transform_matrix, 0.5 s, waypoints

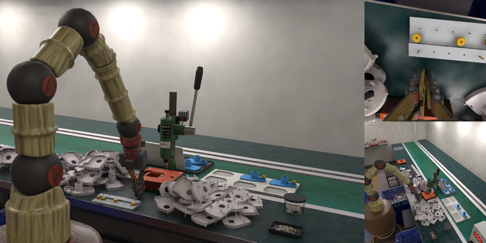R 545 10 23, 27 0 -96, -18 98 -5, 1. Base. Camera -725 -763 596, 89 42 -20, 43 -90 3
matrix: -0.947 -0.181 0.266 0.545 -0.187 0.982 0.002 0.010 -0.262 -0.047 -0.964 0.023; gripper: 0.001
base: 0.000 0.000 0.000

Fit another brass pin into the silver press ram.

matrix: -0.946 -0.172 0.276 0.538 -0.178 0.984 0.001 0.009 -0.271 -0.048 -0.961 0.020; gripper: 0.000
